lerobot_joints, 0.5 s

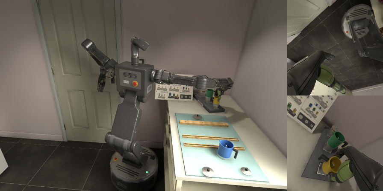R joints 51 92 -62 57 131 -64 -67, 368 -669 127, 0 0 -100, 93 36 0, 47, tips 15 16 124, 24 78 125, 7 78 125, -10 43 56, -22 42 51. L joints 16 133 -61 138 115 -70 31, 25 379 162, -88 -37 -30, -21 -25 94, 96, tips 15 12 123, 21 -106 124, 4 -106 125, -13 -107 122, -28 -104 102. Torso joints 459. Base. Camera -1175 -651 785, 82 39 -42, 44 -90 2
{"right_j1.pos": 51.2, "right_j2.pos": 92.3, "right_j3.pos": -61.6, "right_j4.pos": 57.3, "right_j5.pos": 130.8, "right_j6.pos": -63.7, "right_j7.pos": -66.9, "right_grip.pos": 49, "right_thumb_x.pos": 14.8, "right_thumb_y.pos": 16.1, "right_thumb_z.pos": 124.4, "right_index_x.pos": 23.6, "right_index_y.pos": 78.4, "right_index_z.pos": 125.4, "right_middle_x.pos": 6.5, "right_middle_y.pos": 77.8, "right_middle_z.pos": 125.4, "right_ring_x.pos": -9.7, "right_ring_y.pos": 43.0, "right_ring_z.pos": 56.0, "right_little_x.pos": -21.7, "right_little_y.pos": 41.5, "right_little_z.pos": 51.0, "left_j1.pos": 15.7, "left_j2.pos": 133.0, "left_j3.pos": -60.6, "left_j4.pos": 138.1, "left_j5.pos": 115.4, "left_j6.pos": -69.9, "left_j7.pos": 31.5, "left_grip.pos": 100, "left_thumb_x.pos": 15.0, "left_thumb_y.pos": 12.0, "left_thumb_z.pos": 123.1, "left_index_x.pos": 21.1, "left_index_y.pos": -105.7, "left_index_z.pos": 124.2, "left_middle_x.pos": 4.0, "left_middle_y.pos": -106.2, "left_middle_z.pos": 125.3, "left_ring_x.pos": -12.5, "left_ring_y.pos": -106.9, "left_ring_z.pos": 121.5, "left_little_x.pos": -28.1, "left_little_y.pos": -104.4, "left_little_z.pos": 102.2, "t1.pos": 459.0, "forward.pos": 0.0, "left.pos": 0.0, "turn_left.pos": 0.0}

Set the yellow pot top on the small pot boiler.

{"right_j1.pos": 37.1, "right_j2.pos": 105.1, "right_j3.pos": -59.7, "right_j4.pos": 83.6, "right_j5.pos": 105.5, "right_j6.pos": -33.3, "right_j7.pos": 0.0, "right_grip.pos": 33, "right_thumb_x.pos": 16.8, "right_thumb_y.pos": 34.1, "right_thumb_z.pos": 121.3, "right_index_x.pos": 22.4, "right_index_y.pos": 67.4, "right_index_z.pos": 123.4, "right_middle_x.pos": 6.5, "right_middle_y.pos": 70.8, "right_middle_z.pos": 123.4, "right_ring_x.pos": -9.8, "right_ring_y.pos": 43.2, "right_ring_z.pos": 55.8, "right_little_x.pos": -21.2, "right_little_y.pos": 41.1, "right_little_z.pos": 51.5, "left_j1.pos": 15.8, "left_j2.pos": 133.2, "left_j3.pos": -60.6, "left_j4.pos": 138.2, "left_j5.pos": 115.5, "left_j6.pos": -69.9, "left_j7.pos": 31.4, "left_grip.pos": 100, "left_thumb_x.pos": 15.0, "left_thumb_y.pos": 12.0, "left_thumb_z.pos": 123.1, "left_index_x.pos": 21.1, "left_index_y.pos": -105.7, "left_index_z.pos": 124.2, "left_middle_x.pos": 4.0, "left_middle_y.pos": -106.2, "left_middle_z.pos": 125.3, "left_ring_x.pos": -12.5, "left_ring_y.pos": -106.9, "left_ring_z.pos": 121.5, "left_little_x.pos": -28.1, "left_little_y.pos": -104.4, "left_little_z.pos": 102.2, "t1.pos": 458.3, "forward.pos": 0.1, "left.pos": 0.1, "turn_left.pos": 0.0}
